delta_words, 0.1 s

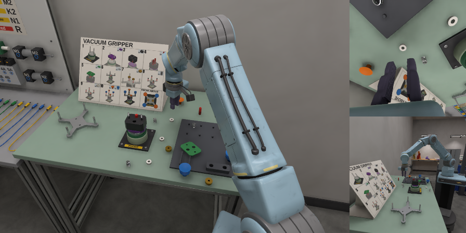R 3 549 760, -1 100 0, -58 -1 -81, 21. Base. Camera 651, 1 62 78, 100 -2 0

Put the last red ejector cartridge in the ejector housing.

R right 47 down 12 away 28 cw 8 tipright 1 B500500500
